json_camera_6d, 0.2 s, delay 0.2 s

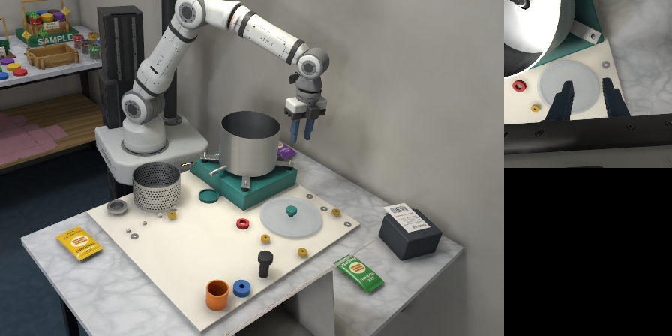R 141 -91 1365, -10 83 55, 88 -19 44, 37. Base. Camera 872, 9 -83 -55
{"arm": {"position": [0.141, -0.091, 1.365], "rotation": [-0.471, -0.525, 0.709, 0.877, -0.188, 0.442], "gripper": 0.037}, "base": [0.000, 0.000, 0.000]}

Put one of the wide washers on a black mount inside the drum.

{"arm": {"position": [0.184, -0.004, 1.379], "rotation": [-0.850, -0.354, 0.391, 0.519, -0.428, 0.740], "gripper": 0.037}, "base": [0.000, 0.000, 0.000]}
